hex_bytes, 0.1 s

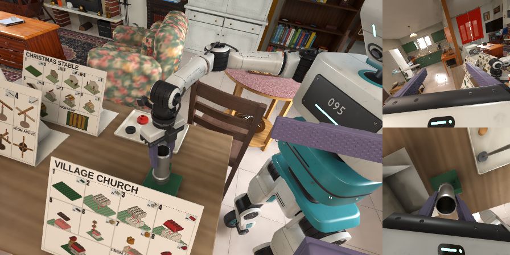R -29 549 432, 0 100 0, 71 0 70, 54. L 98 119 92, -96 7 27, 28 19 94, 128. Base. Camera 727, 9 67 74, 99 -13 0

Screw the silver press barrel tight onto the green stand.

8008008008007FC854A46800800800800800800000800800800
